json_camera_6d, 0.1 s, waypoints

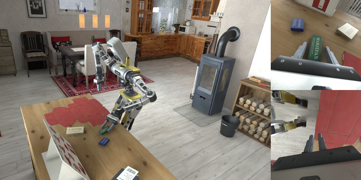R -366 -7 1980, -6 91 41, -55 31 -77, 16. L -241 316 1589, -54 71 -45, -80 -28 52, 60. Base. Camera 1795, 6 -91 -40
{"right": {"position": [-0.366, -0.007, 1.980], "rotation": [0.830, 0.273, -0.486, -0.554, 0.307, -0.774], "gripper": 0.016}, "left": {"position": [-0.241, 0.316, 1.589], "rotation": [-0.244, -0.647, -0.722, -0.804, -0.281, 0.524], "gripper": 0.060}, "base": [0.000, 0.000, 0.000]}

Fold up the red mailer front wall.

{"right": {"position": [-0.354, 0.017, 1.989], "rotation": [0.741, 0.314, -0.594, -0.669, 0.263, -0.696], "gripper": 0.000}, "left": {"position": [-0.240, 0.302, 1.583], "rotation": [-0.236, -0.650, -0.722, -0.804, -0.286, 0.521], "gripper": 0.070}, "base": [0.000, 0.000, 0.001]}
